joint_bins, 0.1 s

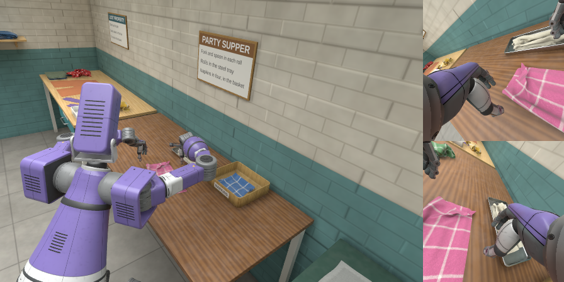R joints 122 39 -92 82 75 -51 27, 670 -133 105, 3 5 -100, 93 37 4, 55, tips 15 12 124, 21 82 125, 4 82 125, -12 82 122. L joints 114 36 -81 101 47 -81 74, 614 97 105, 6 -3 -100, -99 -12 -5, 56, tips 15 -11 124, 21 -82 125, 4 -82 125, -12 -83 122. Torso joints 341. Base. Camera -584 -596 937, 86 20 -46, 26 -96 7

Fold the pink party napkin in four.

126 129 129 130 131 130 121 147 128 128 128 128 128 128 128 128 128 128 128 128 126 124 127 132 123 121 140 149 128 128 128 128 128 128 128 128 128 128 128 128 128 128 128 128
